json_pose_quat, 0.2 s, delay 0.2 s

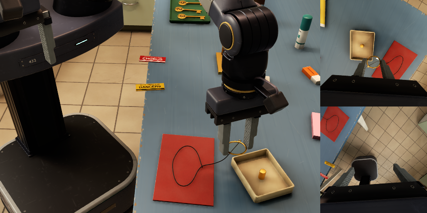R 454 -202 1034, 0 0 -100, 0 -100 0, 110. L 696 79 870, 12 -5 -99, -36 -93 0, 39. Camera 981 -347 1396, -57 48 -66, 64 77 1
{"right": {"position": [0.454, -0.202, 1.034], "rotation": [0.001, -1.000, 0.000, 0.001], "gripper": 0.110}, "left": {"position": [0.696, 0.079, 0.870], "rotation": [0.014, 0.981, -0.184, 0.063], "gripper": 0.039}}

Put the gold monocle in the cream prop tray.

{"right": {"position": [0.454, -0.201, 1.034], "rotation": [0.000, -1.000, 0.000, 0.001]}, "left": {"position": [0.723, 0.115, 0.860], "rotation": [0.016, 0.979, -0.185, 0.088], "gripper": 0.037}}
